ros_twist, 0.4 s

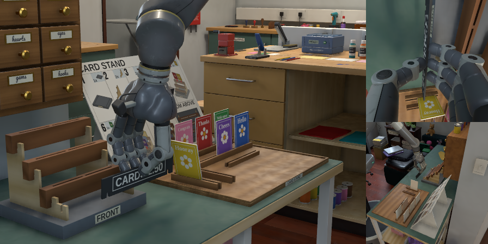R 605 190 109, 20 -7 -98, 92 -32 21, 0, tips 0 -13 175, 30 10 177, 0 10 178, -30 9 178. Base. Camera 174 1230 448, 30 -93 -22, -95 -31 0

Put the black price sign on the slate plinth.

twist: {linear: {x: 0.153, y: 0.094, z: -0.005}, angular: {x: 0.00, y: 0.00, z: 0.00}}
gripper: {position: 0.000}
thumb: {thumb_x: 0.000, thumb_y: 0.000, thumb_z: 0.000}
index: {index_x: 0.000, index_y: 0.000, index_z: 0.000}
middle: {middle_x: 0.000, middle_y: 0.000, middle_z: 0.000}
ring: {ring_x: 0.000, ring_y: 0.000, ring_z: 0.000}
cmd_vel: {linear: {x: 0.000, y: 0.000}, angular: {z: 0.000}}
